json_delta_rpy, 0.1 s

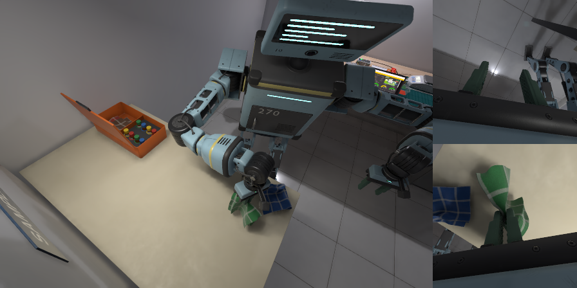R 497 -100 162, 0 -1 -100, 61 -79 0, 8. L 336 389 150, -6 2 -100, -18 -98 0, 54. Base. Camera 851 -185 831, -66 -8 -74, -19 98 6

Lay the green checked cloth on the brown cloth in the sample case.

{"right": {"position": {"x": -3.8, "y": -8.6, "z": 3.7}, "rotation": {"roll": 0.1, "pitch": -0.1, "yaw": -1.1}, "grip": 0.04}}
